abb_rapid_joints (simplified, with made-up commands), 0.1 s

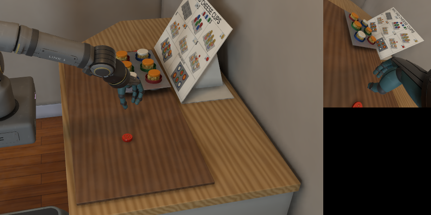R joints 92 44 77 109 -16 39 -53, 461 -131 100, 0 0 -100, 82 57 0, 25, tips 13 21 104, 18 58 105, 3 59 105. Torso joints 533. Base. Camera 286 -1123 788, 22 79 -57, 97 -25 3
MoveAbsJ [92.4,43.9,76.6,109.2,-15.6,39.1,-52.9], v10, fine, tool0;
g_MoveTo 25.2;
Set_thumb [12.6,20.9,104.4];
Set_index [17.9,58.5,105.3];
Set_middle [3.2,59.0,104.9];
Set_torso [532.6];
Set_base [0.0,0.0,0.0];

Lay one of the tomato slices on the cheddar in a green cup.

MoveAbsJ [94.6,43.3,73.8,111.8,-15.8,33.9,-50.9], v150, fine, tool0;
g_MoveTo 44.9;
Set_thumb [12.5,10.6,104.6];
Set_index [17.9,68.1,105.4];
Set_middle [3.2,68.5,105.0];
Set_base [0.2,0.1,0.0];
